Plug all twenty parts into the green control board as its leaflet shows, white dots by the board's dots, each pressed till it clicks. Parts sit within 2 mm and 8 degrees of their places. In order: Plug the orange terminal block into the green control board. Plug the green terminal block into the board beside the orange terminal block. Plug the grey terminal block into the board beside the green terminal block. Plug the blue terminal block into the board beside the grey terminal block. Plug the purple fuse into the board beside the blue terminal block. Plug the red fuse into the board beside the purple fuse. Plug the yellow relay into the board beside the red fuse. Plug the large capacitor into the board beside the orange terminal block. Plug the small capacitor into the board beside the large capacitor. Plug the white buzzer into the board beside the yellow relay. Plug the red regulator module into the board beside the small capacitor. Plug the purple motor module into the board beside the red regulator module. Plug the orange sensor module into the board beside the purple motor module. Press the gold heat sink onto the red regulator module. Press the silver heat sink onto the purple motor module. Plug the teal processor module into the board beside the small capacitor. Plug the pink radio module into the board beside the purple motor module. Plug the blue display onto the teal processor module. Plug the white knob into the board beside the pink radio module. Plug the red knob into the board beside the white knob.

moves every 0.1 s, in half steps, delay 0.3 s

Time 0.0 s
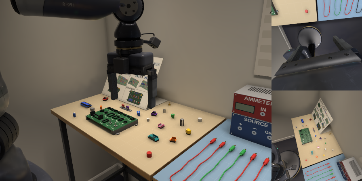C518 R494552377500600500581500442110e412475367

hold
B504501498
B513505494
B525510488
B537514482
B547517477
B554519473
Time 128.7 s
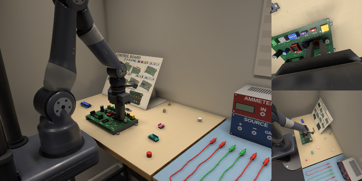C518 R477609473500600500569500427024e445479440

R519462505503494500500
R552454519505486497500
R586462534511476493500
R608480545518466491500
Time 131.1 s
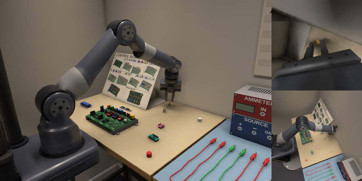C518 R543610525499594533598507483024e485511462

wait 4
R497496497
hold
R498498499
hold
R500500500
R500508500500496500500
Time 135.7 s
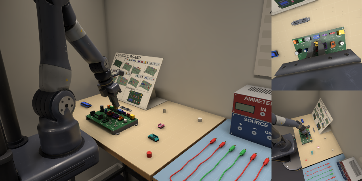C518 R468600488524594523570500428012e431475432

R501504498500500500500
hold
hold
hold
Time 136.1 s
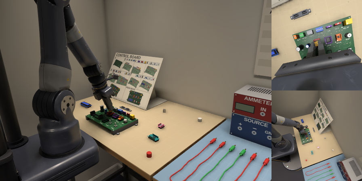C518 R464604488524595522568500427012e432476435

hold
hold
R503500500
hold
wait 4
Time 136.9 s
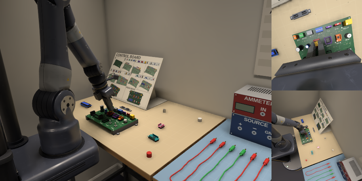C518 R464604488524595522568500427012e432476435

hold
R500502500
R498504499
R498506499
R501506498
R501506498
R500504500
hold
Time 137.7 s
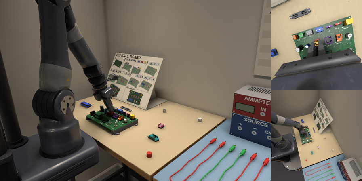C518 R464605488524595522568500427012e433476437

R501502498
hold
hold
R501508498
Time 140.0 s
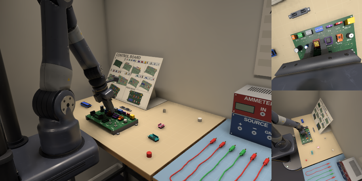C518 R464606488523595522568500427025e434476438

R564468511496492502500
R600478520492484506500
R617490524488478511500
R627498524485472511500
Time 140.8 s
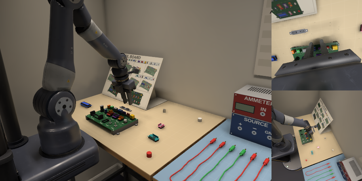C518 R493599494512598516581500441025e449481444

R618512520485474506500
R597528518487480503500
R568544512492486501500
R536546506496492499500
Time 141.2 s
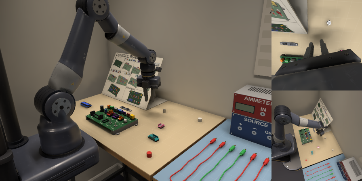C518 R520600499502600506591501459025e468493454

R513534503
R503520500
hold
hold
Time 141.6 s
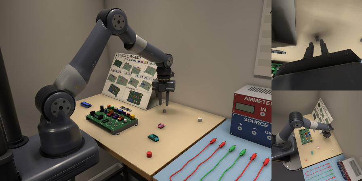C518 R533609502500600500595500468025e478502459

hold
hold
hold
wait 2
R497498497
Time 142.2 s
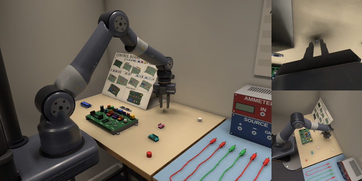C518 R533611502501600500595499468025e478502460

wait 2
R498498499
hold
R498500499
R498508499
R500518500499498502500
R500520500
R498516499
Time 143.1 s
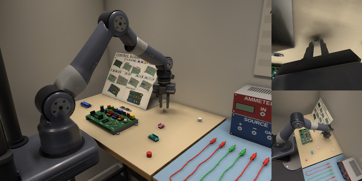C518 R533611502501600500595499468025e478502460

hold
hold
R501498498
hold
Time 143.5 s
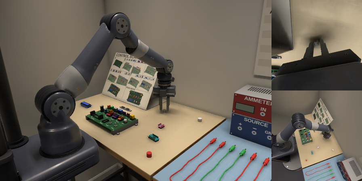C518 R533615502500600499595500469025e479504461

hold
hold
R498500499501500498475
hold
hold
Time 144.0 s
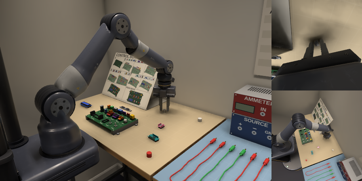C518 R533615502500600499595500469025e479504461

hold
hold
hold
R498490499
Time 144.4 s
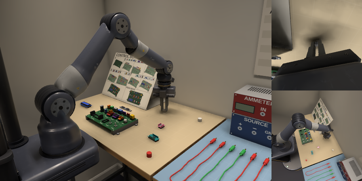C518 R533615502500600500595500469012e479504461

R497474497
R485454493502504501500
R465432486502512501500
R435432475500518500500
R406454467500524500500
R387480461499528502500
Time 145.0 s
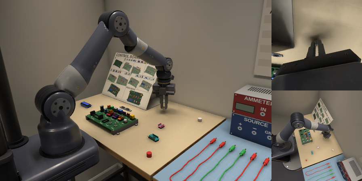C518 R531608501500600501594500466012e474498457

R384492459499528502500
R381498459499528502500
R382500458500528500500
R384502459500528500500
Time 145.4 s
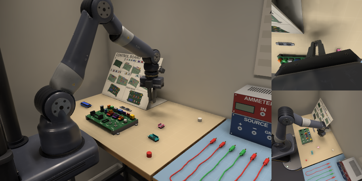C518 R510600494500600500586500450012e459486449

R391502462500526503500
R407506468500520503500
R426512473502512501500
R448516481500506500500
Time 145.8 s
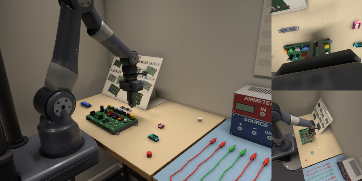C518 R485600485501600500574499433012e444479441

R476518491
R494516498
hold
hold
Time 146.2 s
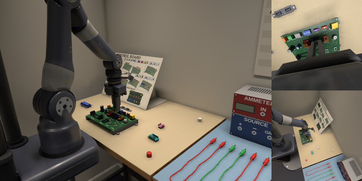C518 R471603480501600500568500427012e439477439

hold
hold
hold
R503500500
hold
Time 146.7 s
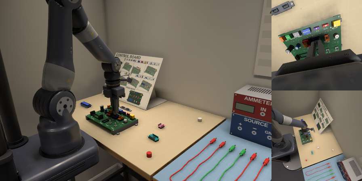C518 R471604480501600500568500427012e440477440

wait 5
R501502498
R500504497
R500506497
R500506500
R500506500
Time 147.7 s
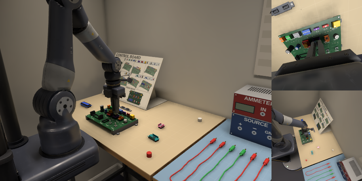C518 R471605480501600500568500427012e441478440

R500504500
hold
hold
hold
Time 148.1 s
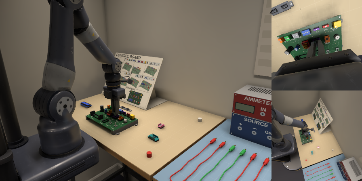C518 R471606480501600500568500427012e441478441

R501508498
R501514498
R500520497
R500526497
hold
R500522497
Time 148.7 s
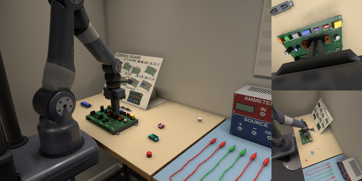C518 R471606480500600500568500427012e442478441

R500512497
R500502497
R498500499
hold
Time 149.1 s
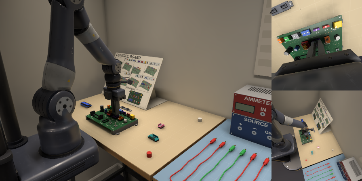C518 R471607480501600501568500427012e442478442

hold
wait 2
R500500497499500502522
hold
hold
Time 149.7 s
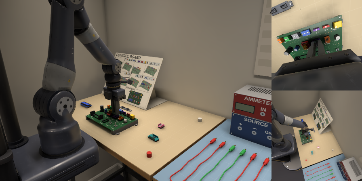C518 R471607480501600500568500427012e442478441

hold
hold
hold
R500492500
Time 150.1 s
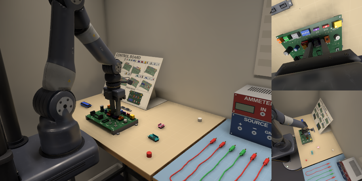C518 R471607480500600500568500427034e442478442

R500476500
R514468483502510501500
R541470453502532501500
R562478431500556500500
R571488423498576499500
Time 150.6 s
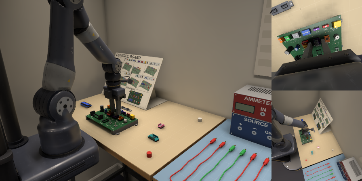C518 R471603480500600500568500426034e440477438

R572496422498588499500
R573500423500592500500
R575500422500592500500
R575500422498592499500
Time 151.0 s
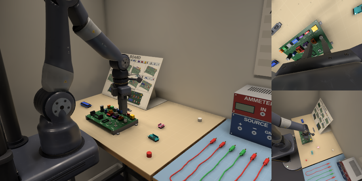C518 R484600466500600500529500404034e442476432

R572506422498592499500
R571512423498590499500
R561524436498576499500
R546540450498556499500
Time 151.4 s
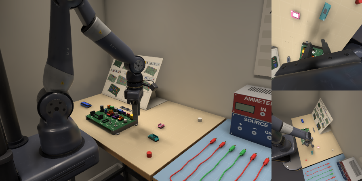C518 R500600450500600501462501408034e449478428

R528544469498532499500
R511536486500514500500
R503522497
hold
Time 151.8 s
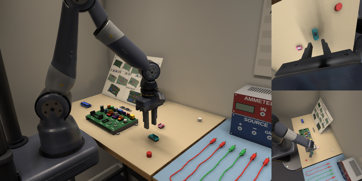C518 R511606437500600500422500437034e461482426

hold
hold
hold
hold
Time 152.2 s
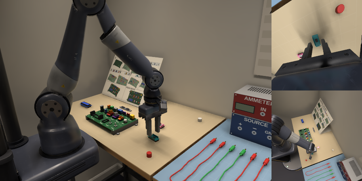C518 R512610436500600501420500440034e463483427

hold
hold
R497500500
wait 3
R500510500
R499520502
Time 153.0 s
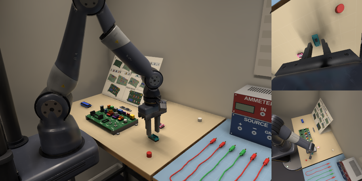C518 R512610436500600501420500439034e463483427

R499522502
R498518499
R498510499
hold
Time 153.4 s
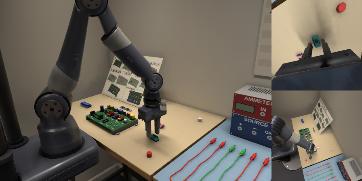C518 R512614437500600500420500439034e466484427

hold
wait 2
R500500500500500500466
hold
hold
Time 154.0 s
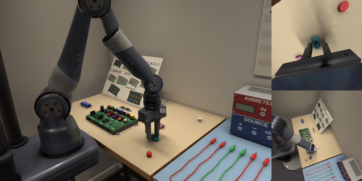C518 R512615437500600501420500439034e467485428

hold
R498490499
R498472499
R489446507
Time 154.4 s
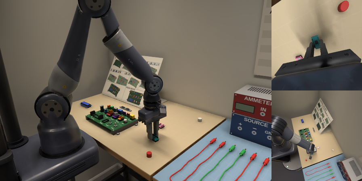C518 R512615437500600500420500439021e467485428

R475418518500498500500
R447418536499496502500
R418450559499496502500
R398480574500496500500
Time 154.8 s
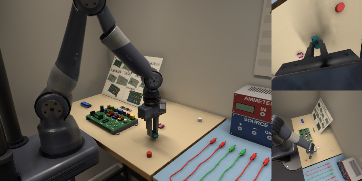C518 R510607438500600500421500439021e456480426

R391494579502496501500
R391500579502496501500
R391502579502494501500
R390502580
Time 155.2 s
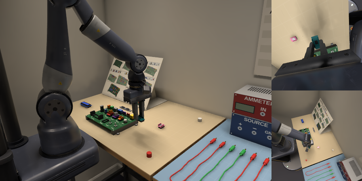C518 R492597451501600499423500437021e439475427

R388502579500496503500
R391504579500496503500
R394508576502496501500
R412520563503496503500
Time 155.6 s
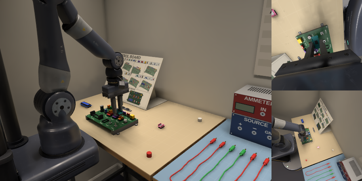C518 R469597468501600499425500434021e431474427

R438540544
R466548526
R487538510
R497522500
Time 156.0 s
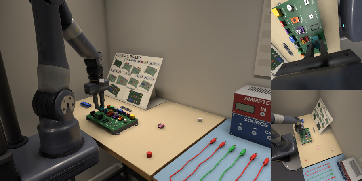C518 R449600483501600500427501432021e430475435

R501510498500500500500
hold
hold
hold
